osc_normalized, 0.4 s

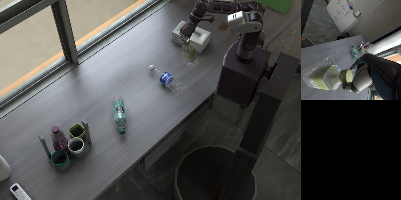R 407 -275 268, 17 -1 -98, 7 100 0, 21, tips 13 15 104, 12 61 105, 6 37 60, -8 34 53, -18 33 48. Base. Camera -133 1074 1747, 28 -51 -81, -87 -49 0

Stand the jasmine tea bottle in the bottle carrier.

[0.012, 0.017, 0.000, 0.000, 0.000, 0.000, 0.56, 0.000, 0.000, 0.000, 0.000, 0.000, 0.000, 0.000, 0.000, 0.000, 0.000, 0.000, 0.000, 0.000, 0.000, 0.000, 0.063, 0.523, 0.268]
